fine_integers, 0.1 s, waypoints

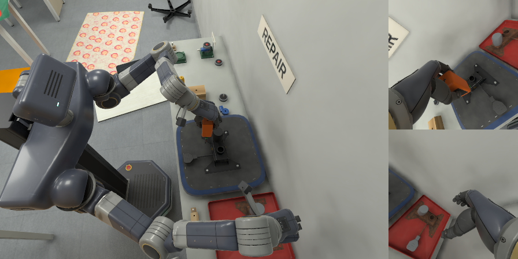R 678 -319 360, 0 1 -100, 98 21 0, 88, tips 15 -5 124, 20 98 126, 4 98 125, -13 99 122, -28 99 105. L 511 45 320, 1 1 -100, -100 7 0, 36, tips 15 -22 124, 22 -72 126, 4 -73 126, -12 -65 121, -27 -67 109. Base. Camera 460 -374 1039, 0 49 -87, 100 -3 -2
67755,-31852,36028,-19710,-24374,-30,8824,1541,-509,12422,2047,9781,12550,365,9848,12513,-1277,9887,12172,-2777,9888,10517,51054,4541,31961,-21325,22911,77,3568,1523,-2179,12442,2198,-7241,12593,444,-7254,12568,-1225,-6548,12124,-2716,-6750,10934,0,0,0

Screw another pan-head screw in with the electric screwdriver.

67703,-31780,36040,-19773,-24402,-46,8896,1532,-514,12419,2042,9786,12548,371,9841,12596,-1273,9906,12169,-2791,9868,10617,50837,-2456,31961,-17991,25568,-52,2044,2063,-6104,10922,2059,-4924,11896,532,-5863,12078,-1304,-6575,12155,-2706,-6747,10935,38,-47,-4
